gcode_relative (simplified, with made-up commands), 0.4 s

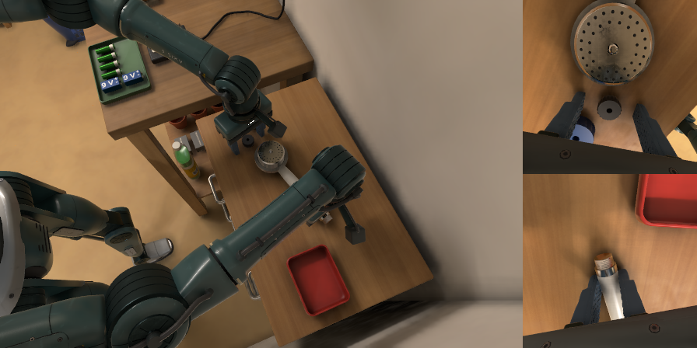R 621 -176 16, 0 2 -100, -96 -27 -1, 23. L 547 33 12, -1 0 -100, -96 -28 1, 62. Base. Camera 472 -304 636, 11 37 -92, 92 -38 -5

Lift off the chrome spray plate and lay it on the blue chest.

T1 G91 G1 X0.0 Y0.0 Z0.0 A0.0 B0.0 C0.0 S1.2
T2 G91 G1 X-0.4 Y-0.1 Z3.2 A0.0 B0.0 C0.0 S70.8
